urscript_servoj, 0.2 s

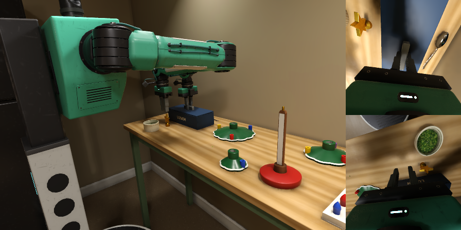R joints 83 12 -96 107 -99 85 -76, 448 59 131, 0 0 -100, 14 99 0, 27. L joints 93 20 -112 85 93 -69 -31, 636 75 96, 2 1 -100, 100 -9 2, 16. Torso joints 687. Base. Camera -184 -828 393, 59 76 -27, 78 -63 -9
servoj([1.4464, 0.2029, -1.6728, 1.8721, -1.7339, 1.4848, -1.3231]) # right
rq_move(192) # right
servoj([1.6206, 0.3547, -1.9608, 1.4808, 1.6266, -1.2028, -0.5476]) # left
rq_move(219) # left
set_torso([0.687])
set_base([0.000, 0.000, 0.0000])

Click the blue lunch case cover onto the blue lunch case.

servoj([1.4472, 0.2037, -1.6724, 1.8747, -1.7340, 1.4853, -1.3214]) # right
servoj([1.6129, 0.3507, -1.9575, 1.4726, 1.6421, -1.2113, -0.5656]) # left
rq_move(255) # left
set_base([0.000, 0.000, -0.0002])
